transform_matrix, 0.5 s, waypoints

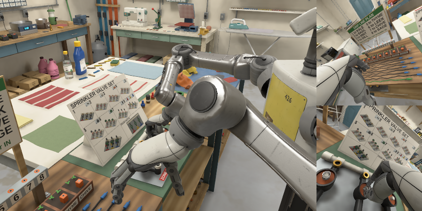R 539 -216 912, 1 0 -100, 78 -62 0, 4, tips 16 37 134, 17 64 135, 7 49 67, -11 47 61. L 560 334 1179, 0 0 -100, -100 0 0, 104, tips 9 10 133, 25 -112 135, 7 -113 135, -11 -113 131. Base. Camera 560 716 1567, -4 -89 -46, -100 4 1
right matrix: 0.624 0.782 0.006 0.539 0.782 -0.624 0.003 -0.216 0.006 0.003 -1.000 0.912; gripper: 0.004; thumb: 0.016 0.037 0.134; index: 0.017 0.064 0.135; middle: 0.007 0.049 0.067; ring: -0.011 0.047 0.061
left matrix: 0.000 -1.000 -0.002 0.560 -1.000 0.000 0.000 0.334 0.000 0.002 -1.000 1.179; gripper: 0.104; thumb: 0.009 0.010 0.133; index: 0.025 -0.112 0.135; middle: 0.007 -0.113 0.135; ring: -0.011 -0.113 0.131
base: 0.000 0.000 0.000

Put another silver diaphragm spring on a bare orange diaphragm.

right matrix: 0.624 0.782 0.007 0.540 0.782 -0.624 0.002 -0.216 0.006 0.004 -1.000 0.912; gripper: 0.007; thumb: 0.016 0.034 0.134; index: 0.017 0.067 0.135
left matrix: 0.000 -1.000 -0.001 0.560 -1.000 0.000 0.001 0.334 -0.001 0.001 -1.000 1.179
